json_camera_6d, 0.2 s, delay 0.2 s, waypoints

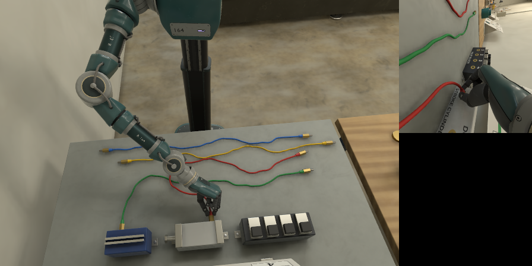R 39 270 848, 9 97 22, 100 -9 0, 1, tips 16 35 124, 16 57 126, 6 45 63, -10 43 56, -22 41 51. Base. Camera 910, -4 -53 -85
{"arm": {"position": [0.039, 0.270, 0.848], "rotation": [-0.022, -0.220, 0.975, 0.996, -0.092, 0.002], "gripper": 0.001, "thumb": [0.016, 0.035, 0.124], "index": [0.016, 0.057, 0.126], "middle": [0.006, 0.045, 0.063], "ring": [-0.010, 0.043, 0.056], "little": [-0.022, 0.041, 0.051]}, "base": [0.000, 0.000, 0.000]}

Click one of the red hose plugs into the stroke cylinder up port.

{"arm": {"position": [0.039, 0.260, 0.842], "rotation": [-0.029, -0.221, 0.975, 0.995, -0.098, 0.007], "gripper": 0.006, "thumb": [0.016, 0.031, 0.124], "index": [0.015, 0.061, 0.126], "middle": [0.006, 0.045, 0.063], "ring": [-0.010, 0.043, 0.055], "little": [-0.021, 0.041, 0.051]}, "base": [0.000, 0.000, 0.000]}
